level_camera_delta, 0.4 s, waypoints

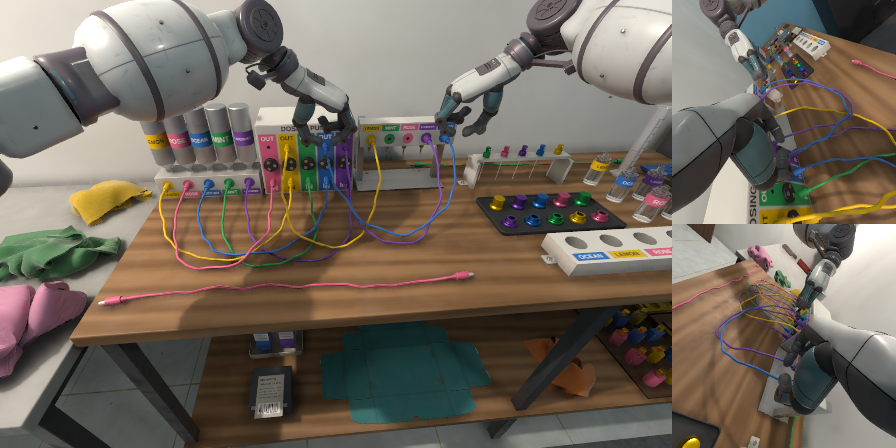R 276 274 675, -6 99 16, -100 -5 -4, 4, tips 24 40 133, 27 76 135, 8 54 93. L -21 285 649, 2 98 18, -99 5 -14, 4, tips 24 -40 133, 27 -76 135, 9 -54 93. Base. Head -5 38. Camera 1249, 0 62 79, 100 0 0

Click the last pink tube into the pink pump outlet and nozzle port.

R500488469498514501501t500500500i500500500m500500500 L467484465498483498501t500500500i500500500m500500500 B500500500 E500500
